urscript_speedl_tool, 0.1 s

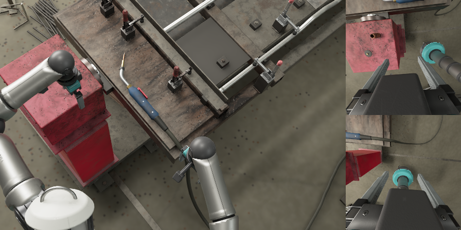R 166 1253 300, 0 100 0, 64 0 -76, 80. L -221 1251 540, 0 100 0, 64 0 -77, 80. Camera 2372, 8 93 36, 100 -9 0

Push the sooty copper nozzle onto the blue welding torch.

speedl(in_tool([0.001, 0.000, 0.093, 0.00, 0.00, 0.00]), a=5) # right
rq_move(0) # right
speedl(in_tool([-0.001, -0.001, 0.088, 0.00, 0.00, 0.00]), a=5) # left
rq_move(0) # left
